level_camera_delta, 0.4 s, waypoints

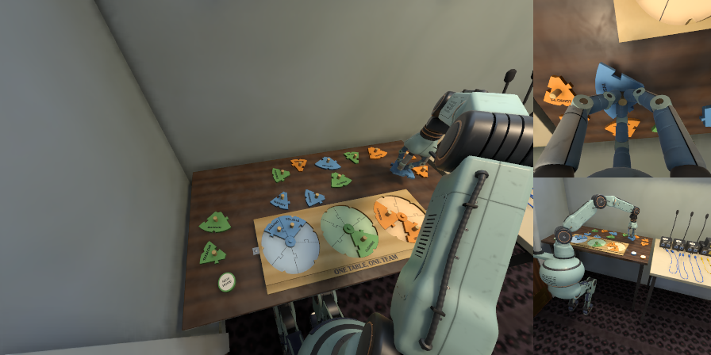R 546 513 496, 0 100 1, -90 0 43, 7, tips 0 -10 146, 10 6 146, -11 6 146. Base. Head -13 50. Camera 1367, 0 76 65, 100 0 0

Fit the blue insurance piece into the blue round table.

R438492466499542500493t500514492i481490487m519489488
